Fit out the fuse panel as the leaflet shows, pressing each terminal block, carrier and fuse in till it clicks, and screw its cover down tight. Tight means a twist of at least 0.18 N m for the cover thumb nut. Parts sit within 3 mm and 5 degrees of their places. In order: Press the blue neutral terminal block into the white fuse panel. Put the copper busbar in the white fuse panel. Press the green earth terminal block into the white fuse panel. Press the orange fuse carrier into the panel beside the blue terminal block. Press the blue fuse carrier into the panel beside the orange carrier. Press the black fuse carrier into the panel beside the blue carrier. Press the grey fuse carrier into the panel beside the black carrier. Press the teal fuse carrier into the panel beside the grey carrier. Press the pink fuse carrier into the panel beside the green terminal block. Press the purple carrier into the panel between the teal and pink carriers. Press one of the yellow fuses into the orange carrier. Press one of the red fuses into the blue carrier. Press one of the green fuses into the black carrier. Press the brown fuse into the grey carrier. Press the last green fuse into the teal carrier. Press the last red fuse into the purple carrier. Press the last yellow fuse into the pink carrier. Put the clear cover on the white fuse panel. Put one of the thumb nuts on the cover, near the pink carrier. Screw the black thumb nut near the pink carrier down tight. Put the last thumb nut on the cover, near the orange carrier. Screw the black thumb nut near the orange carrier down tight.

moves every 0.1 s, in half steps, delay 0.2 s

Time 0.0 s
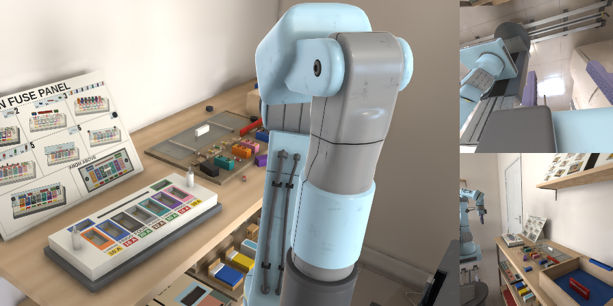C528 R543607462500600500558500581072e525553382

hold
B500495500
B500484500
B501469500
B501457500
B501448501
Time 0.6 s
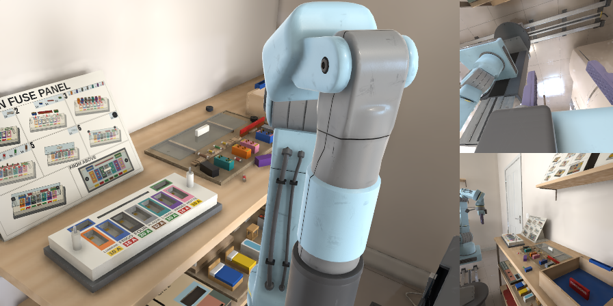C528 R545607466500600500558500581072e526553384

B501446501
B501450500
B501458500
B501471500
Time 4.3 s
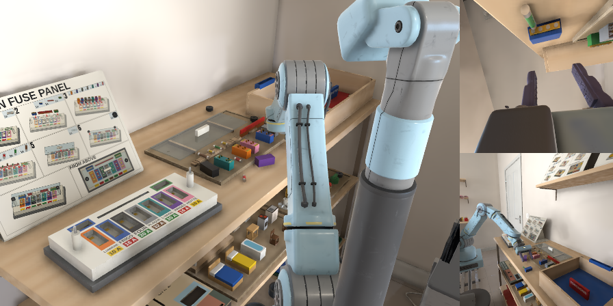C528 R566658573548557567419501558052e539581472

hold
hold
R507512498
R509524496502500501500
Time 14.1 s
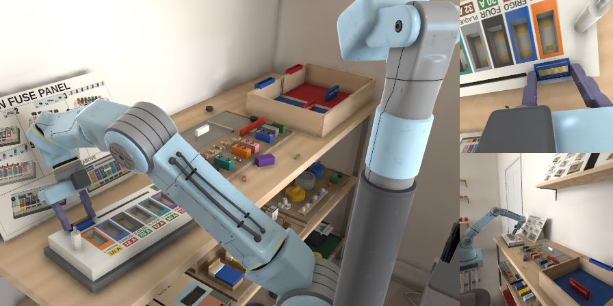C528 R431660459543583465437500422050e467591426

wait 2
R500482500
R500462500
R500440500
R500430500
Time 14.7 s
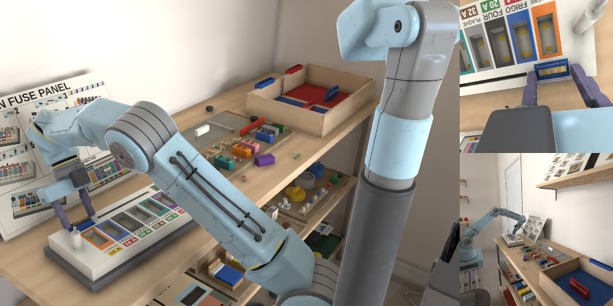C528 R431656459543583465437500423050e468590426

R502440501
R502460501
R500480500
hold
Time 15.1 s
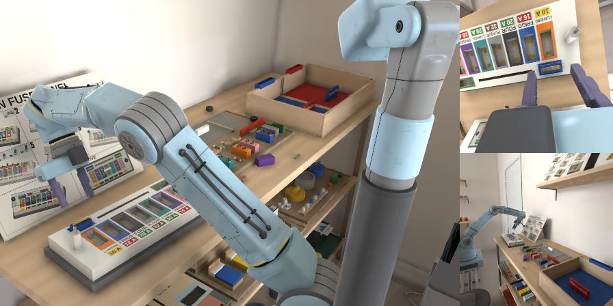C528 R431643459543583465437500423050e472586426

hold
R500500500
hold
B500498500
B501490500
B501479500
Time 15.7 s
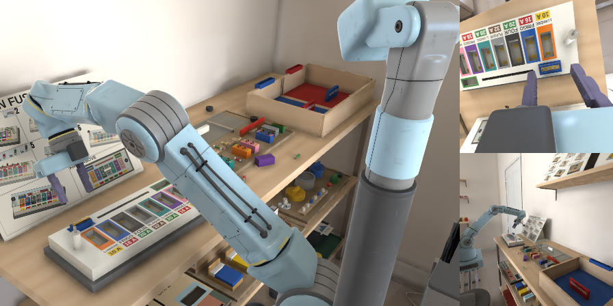C528 R431642459543583465437500422050e472586427

B500467500
B501457500
B501449500
B501444500
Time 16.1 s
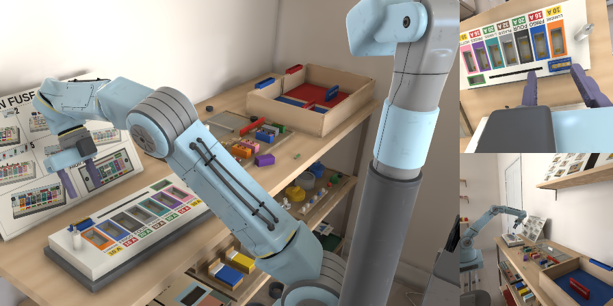C528 R435642466544583465437500422050e476586433

B502440500
B501437500
B501437500
B501440500
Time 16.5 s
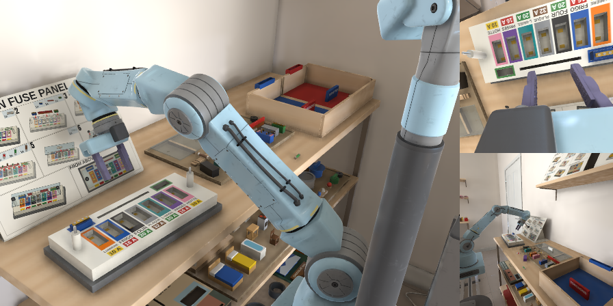C528 R451642489544583465437500422050e494586459

B501445500
B501451500
B501458500
B501467500
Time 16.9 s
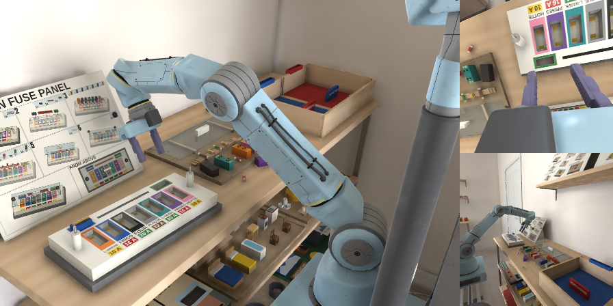C528 R466642510543583465437500422050e509586480

B500478500
B500489500
hold
hold
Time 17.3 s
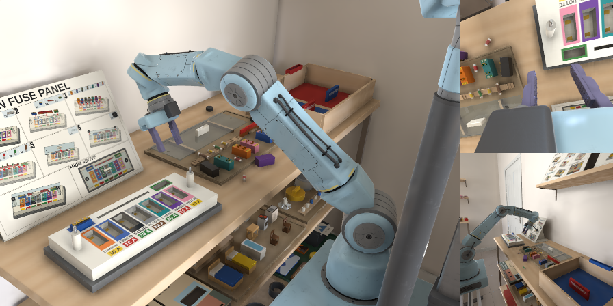C528 R474642521543583464437500422050e515586489

hold
hold
R501500502500498500463
R512502518501490502500
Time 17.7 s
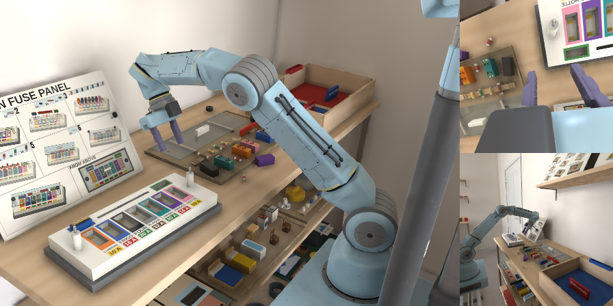C528 R473642521543583465437500422050e515586488

R523506538505480505500
R537508560507468510500
R545512577506458514500
R549512585506454514500
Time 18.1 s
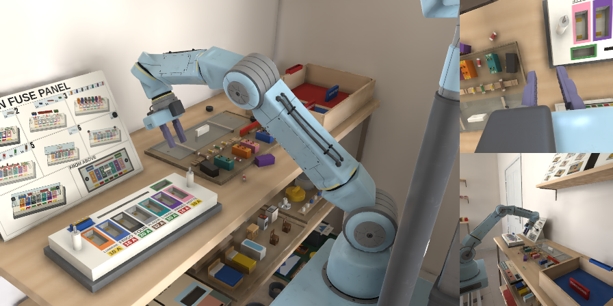C528 R477643526544585471446500416016e517584489

R547512582506454514500
R549512585506454516500
R547512584503454518500
R545512582501454517500
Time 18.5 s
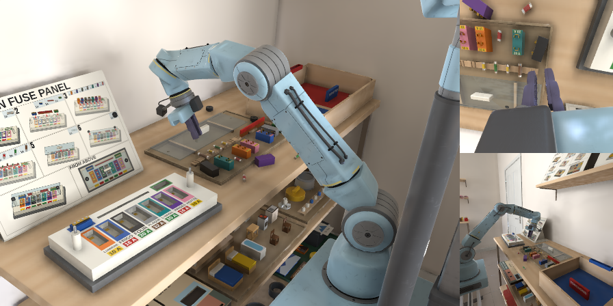C528 R488646545541591490478499402013e524579493

R546510580502456515500
R546512580499454516500
R545510582498454516500
R546510580496456515500
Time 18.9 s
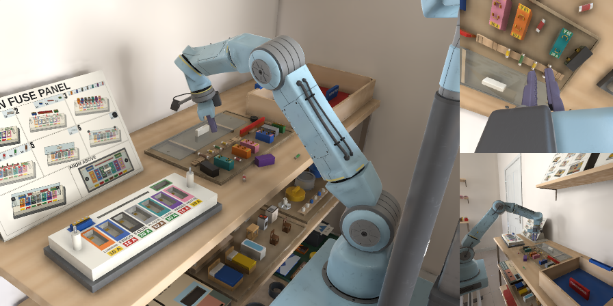C528 R498648563530595504513500401013e532576500

R546512580496454515500
R546512580494454515500
R544510579492454514500
R546512578490454514500e550518566
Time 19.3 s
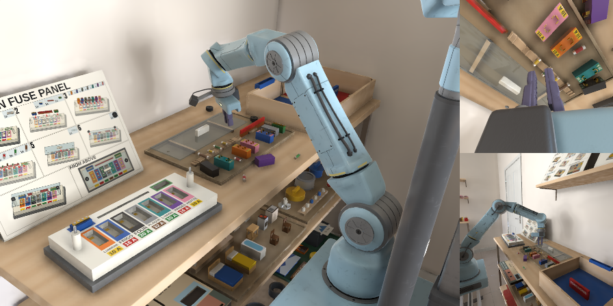C528 R508651581516598508546500411013e541576511

R546510573490454512500
R544518573490458512500
R535526560491464510500
R523536538495476505500
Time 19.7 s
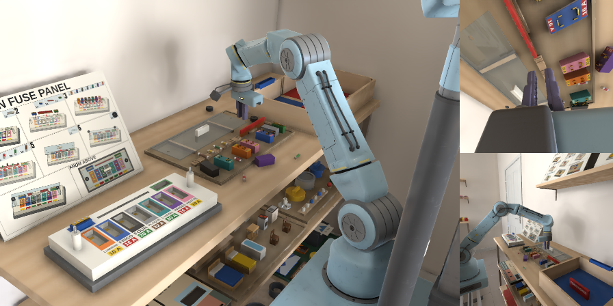C528 R518654598504600504574500432013e551582526

R509538513
R499526502500498500500
R500508500
hold
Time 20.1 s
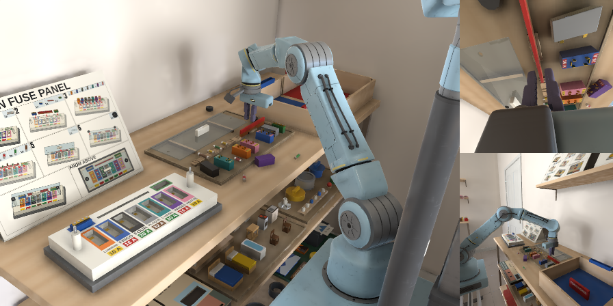C528 R522661605500600500583500444013e553587532

hold
hold
hold
R504512507500502500500
R507522512498502501500
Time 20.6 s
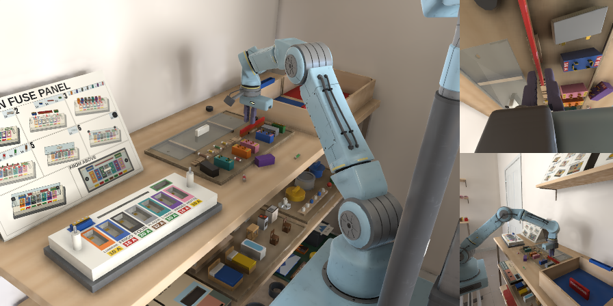C528 R522661605500600500583500444013e553587532

R507528510498502501500
R503526503
R502516501
R502508501
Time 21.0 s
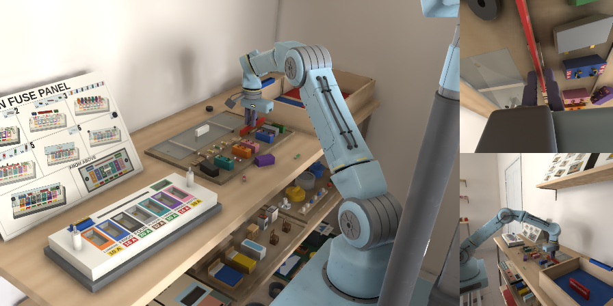C528 R524666606500600499582500443013e553589534

R502502499
hold
hold
R500500500500500500487
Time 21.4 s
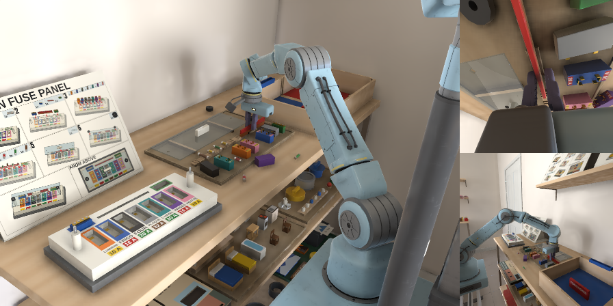C528 R524668606500600499582500443013e553589534

hold
hold
hold
hold
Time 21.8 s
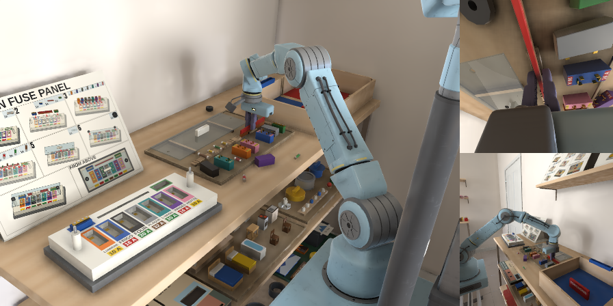C528 R524668606500600499582500443006e553589534

hold
hold
hold
R497476497
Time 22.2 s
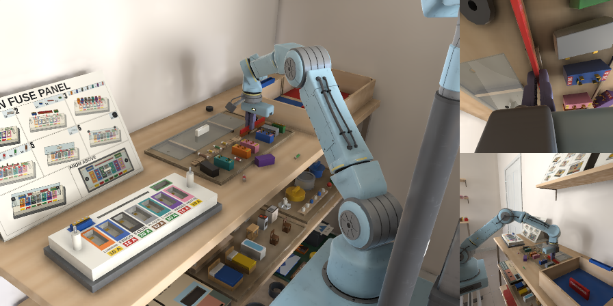C528 R524668606500600499582500443005e553589534

R491454487
R475454457
R456470427500502500500
R443480409
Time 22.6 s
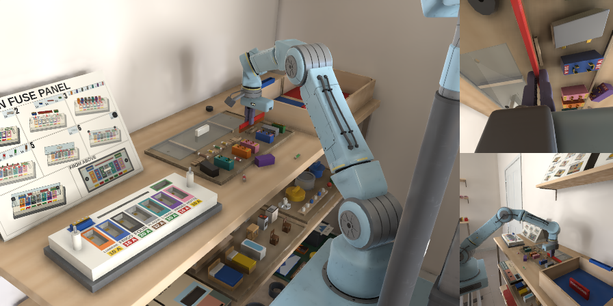C528 R522661604500600500582500442005e553587533

R443488407
R445492409
R443492407
R441490406500502500500e490474449
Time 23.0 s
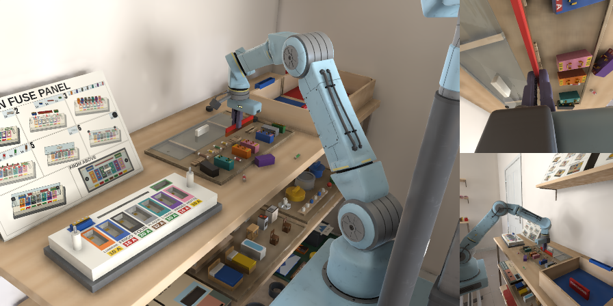C528 R510658585500600500581500442005e549578520

R443490409
R443492409
R443492407498502499500
R443492407
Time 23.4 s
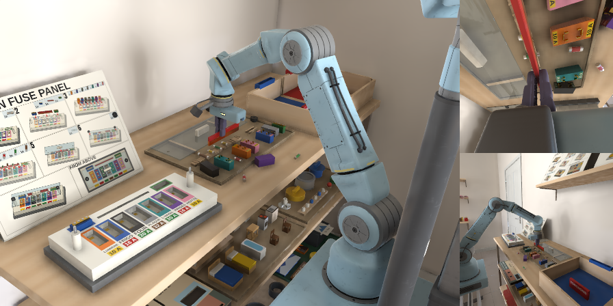C528 R496656561500600500581500441005e546570505

R443490407
R443490409
R443492409500502500500
R443492407
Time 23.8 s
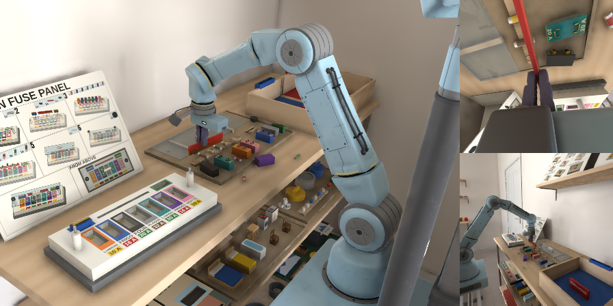C528 R483654541500600499580500440005e542568495

R443492409
R444492411
R441492406
R443490407500502500500
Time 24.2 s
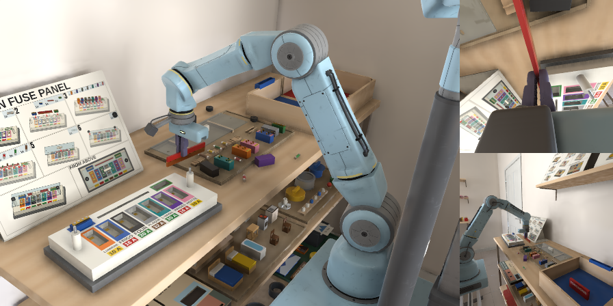C528 R471652520500600500580500439005e538567486

R445490409
R441492406
R443492409499502502500
R445492409
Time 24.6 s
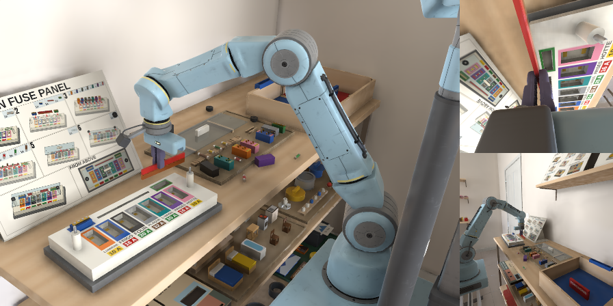C528 R458650499500600500579500439005e531569478

R443490407
R442500411e460526472
R451508424500502500500
R472520452
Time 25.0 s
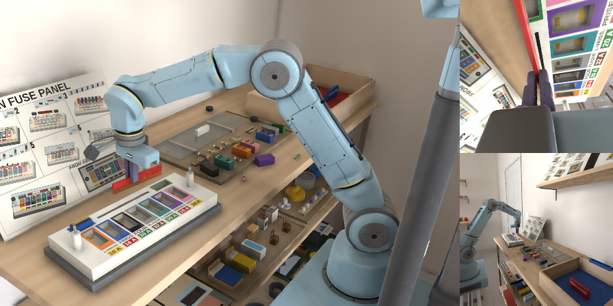C528 R447649482499600500578500438005e526572472

R490528483
R499526502
R499518502
hold
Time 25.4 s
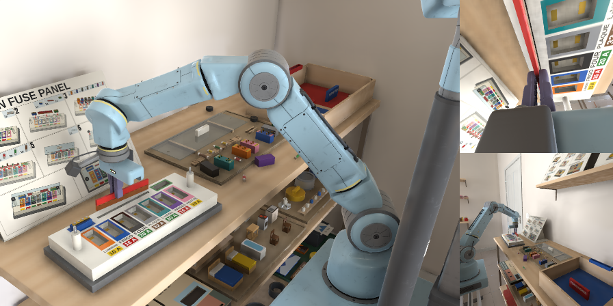C528 R442654473499600500578500437005e520577468

R502502501
hold
R500500500
hold
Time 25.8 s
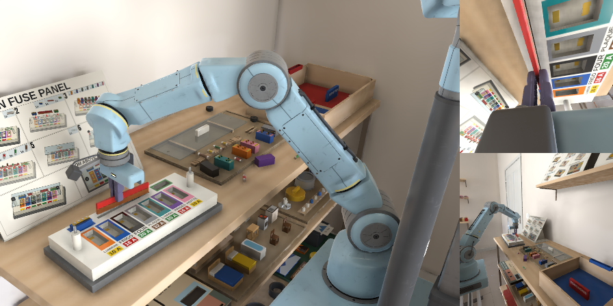C528 R442655473499600499578500437005e520577468

hold
R500504500501500498500
R500510500503500497500
R500514500
R500514500
R500518500
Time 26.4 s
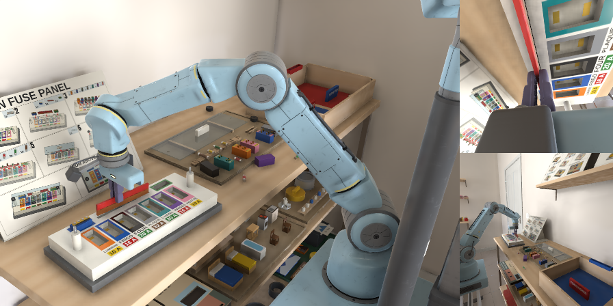C528 R442657473501600501578500437005e518578468

R501520498
R499514498
R500506500
hold
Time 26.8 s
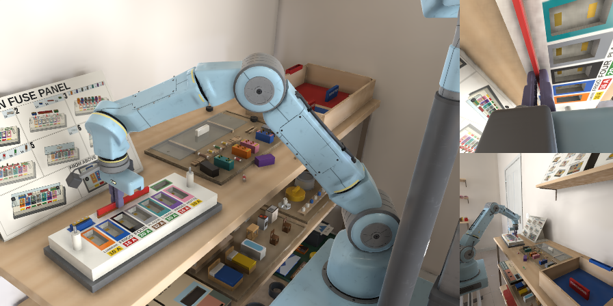C528 R442660473501600502578500437005e518579467

hold
R498506501498500501510
R495508503498500501507
R495506503
hold
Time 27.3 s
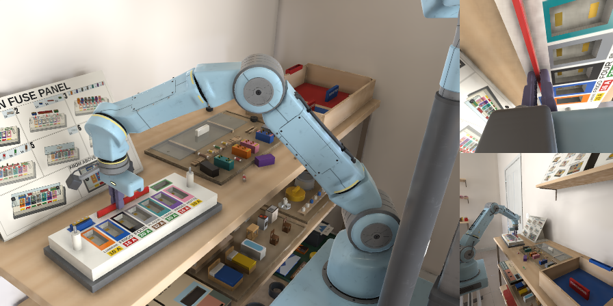C528 R441661474501600501578500437016e517579468

hold
hold
hold
hold
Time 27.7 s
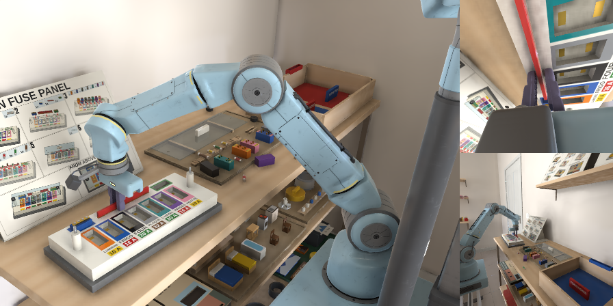C528 R441661474501600500578500437013e517579468

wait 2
R500476500
R501450502
R506424508
R513416518500500500539
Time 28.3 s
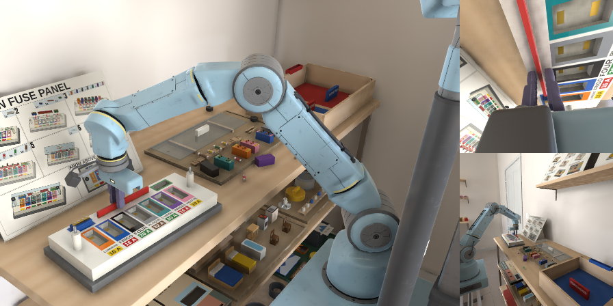C528 R441655474501600500578500437013e519578468

R533434545
R551470569
R559494583501498498500
R563504585
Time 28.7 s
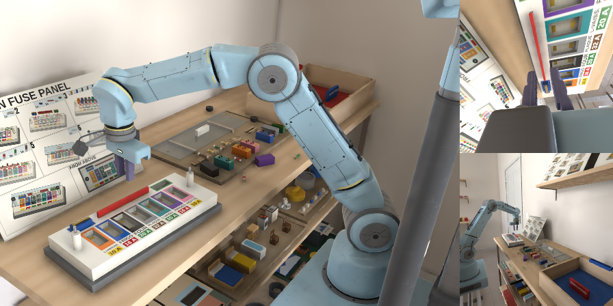C528 R446642481500600500578500437026e524573469

R561508584
R561508584
R563508587500498500500
R561508584
